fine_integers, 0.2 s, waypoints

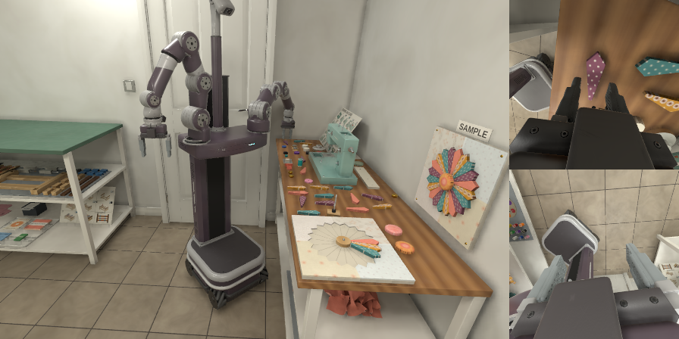R 92 -392 197, 1 0 -100, -56 -83 0, 94. L -177 661 48, 1 0 -100, 56 83 0, 40. Base. Camera 1178 -736 576, -72 58 -38, 62 78 3
9184,-39236,19682,30029,-9146,102,9400,-17750,66070,4849,9096,30006,-36,4007,0,0,0

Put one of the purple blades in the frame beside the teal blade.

9190,-39244,19677,30027,-9152,94,9400,-17729,65954,3824,8852,30149,-90,4007,22,-13,0
